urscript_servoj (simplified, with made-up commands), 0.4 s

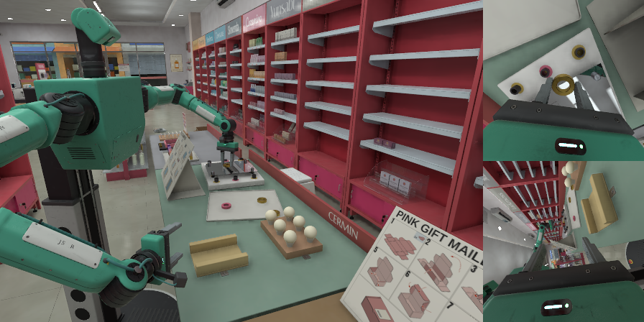R joints 56 86 -100 104 3 56 -47, 412 -350 183, 22 96 -16, 0 -16 -99, 74. L joints 86 84 -112 108 88 -65 -89, 434 494 121, -4 -11 -99, -92 38 0, 44. Torso joints 755. Base. Camera 646 -1005 618, -8 95 -30, 100 8 -2
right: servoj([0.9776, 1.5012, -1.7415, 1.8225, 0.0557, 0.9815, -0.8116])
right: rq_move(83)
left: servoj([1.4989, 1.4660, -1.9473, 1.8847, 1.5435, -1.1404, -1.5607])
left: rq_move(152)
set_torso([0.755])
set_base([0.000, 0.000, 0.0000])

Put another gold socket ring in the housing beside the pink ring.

right: servoj([0.9779, 1.5002, -1.7414, 1.8214, 0.0554, 0.9814, -0.8107])
left: servoj([1.4584, 1.6236, -1.9201, 1.7871, 1.6370, -1.1577, -1.8454])
left: rq_move(174)
set_base([0.000, 0.000, -0.0003])
